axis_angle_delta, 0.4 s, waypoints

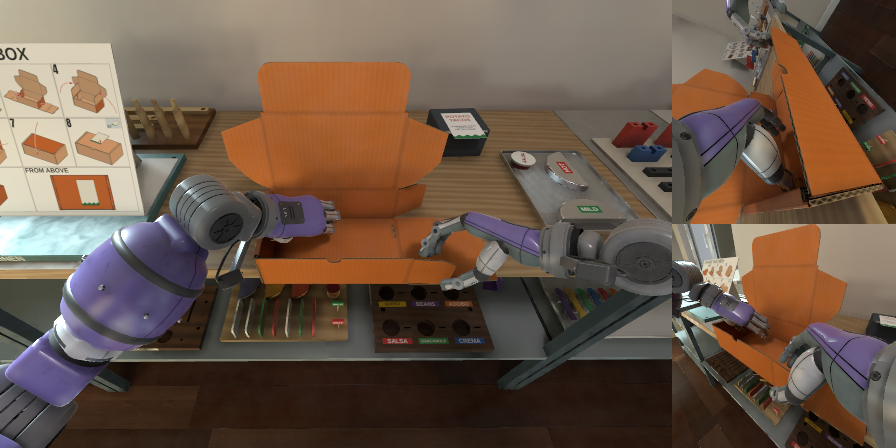R 429 -153 919, -8 58 -81, 91 37 18, 41, tips 15 19 124, 21 75 125, 4 75 125, -12 76 122. L 533 61 876, 53 9 -84, -22 98 -3, 78, tips 14 0 124, 21 -93 126, 4 -93 125, -12 -94 122. Base. Head 0 48. Camera 169 0 1301, 67 0 -74, 0 -100 0

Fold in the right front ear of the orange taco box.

right position: 0.0 0.0 -0.1; gripper: 4.1; thumb: 0.0 -0.1 0.0; index: 0.0 0.0 0.0; middle: 0.0 0.0 0.0; ring: 0.0 0.0 0.0
left position: 0.2 -0.1 -3.2; rotation: -0.09 -1.00 0.02 3.4; thumb: 0.0 0.0 0.0; index: 0.0 0.0 0.0; middle: 0.0 0.0 0.0; ring: 0.0 0.0 0.0
base: 0.0 0.0 0.0
